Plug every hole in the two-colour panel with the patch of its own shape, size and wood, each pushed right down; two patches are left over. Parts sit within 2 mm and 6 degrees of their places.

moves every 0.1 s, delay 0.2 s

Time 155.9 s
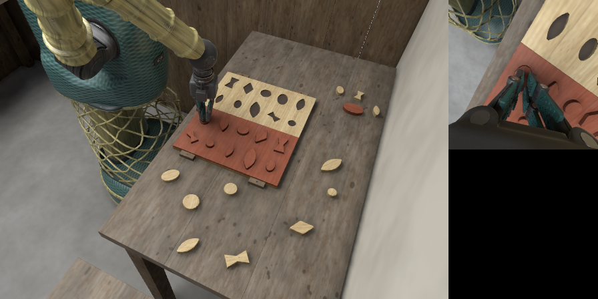C551 R488700451500600500599500485021e415555412

R541493469500503500500e513513487
R543494467500503500500e517514488
R543497467499504500500e519514489
R543498467499504499500e521515490
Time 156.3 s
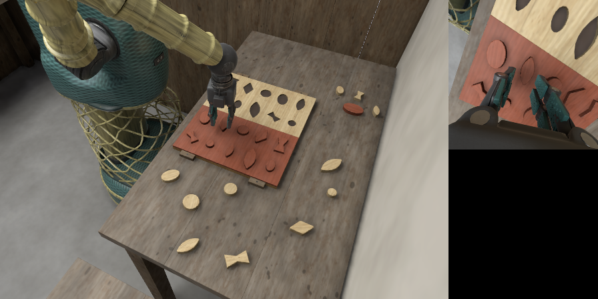C551 R503697439500600501598500480041e418560406

R543498467499503499500e522515491
R543498467500503499500e523516493
R544499467500503499500e524517494
R544500467499504499500e526519494
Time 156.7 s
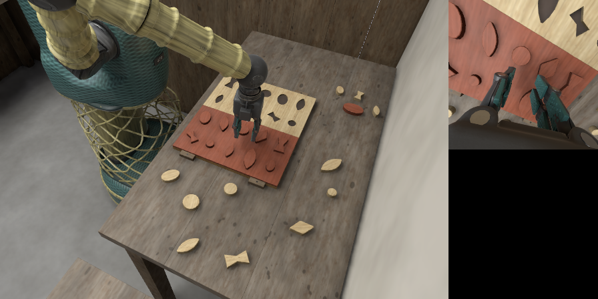C551 R522696424500600500597500475041e428567400

R543501467499504499500e527520495
R543501467499503499500e528521496
R544502467499503499500e529522497
R544503467499503499500e531524498
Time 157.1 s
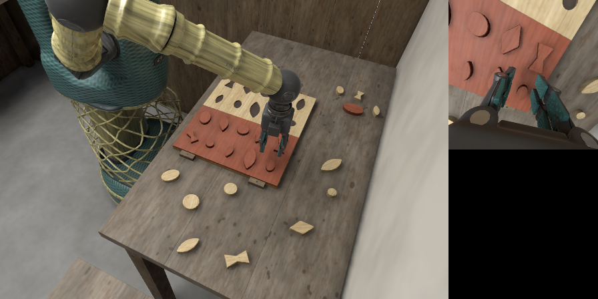C551 R542696409500600501595500470041e439576397

R544504467499503499500e531526499
R543505468500504499500e532528500
R541507470500504499500e532529501
R537508472499503499500e530528502
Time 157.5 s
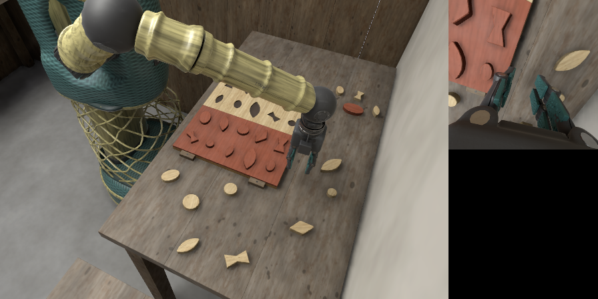C551 R561697394500600500594500465041e452587396

R530508478499503499500e525525502
R523508483499503499500e520521503
R516506489499502499500e514514503
R510504495499501499500e508508502
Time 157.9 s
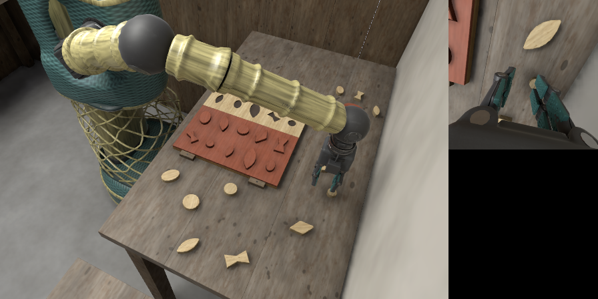C551 R577701382500600501592500460041e465600397

hold
R501500500
hold
hold
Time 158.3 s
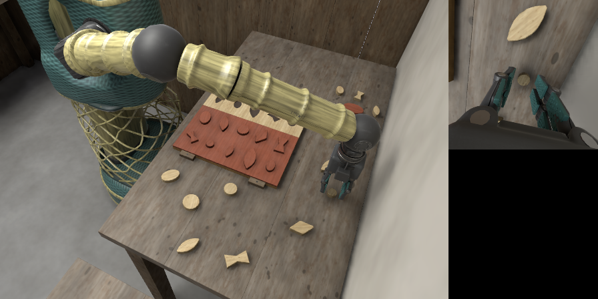C551 R582703379500600500591500458041e469604398

hold
hold
R500504500
R500508500
R500511501
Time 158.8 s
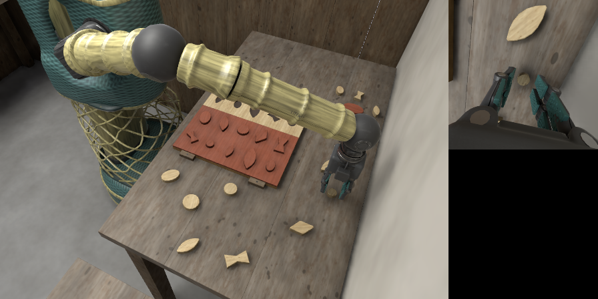C551 R582703379501600500591499458041e469604398

R500510501
R500507500
R500504500
hold
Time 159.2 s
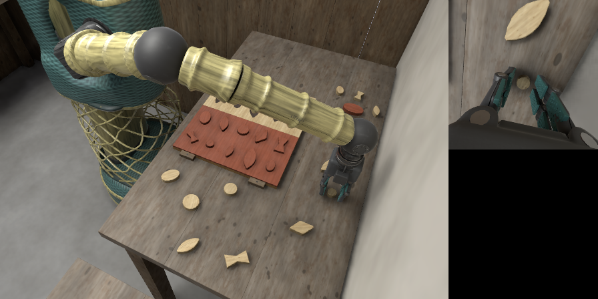C551 R582707379501600500591499458041e470606397

hold
R500499500500500500460
hold
hold
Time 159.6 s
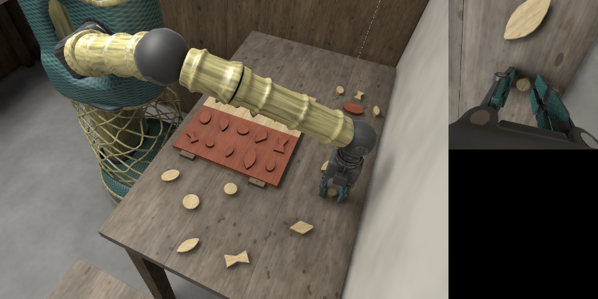C551 R582708379501600500591499458041e470606397

hold
hold
R500501501
R500502501
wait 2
R500494500
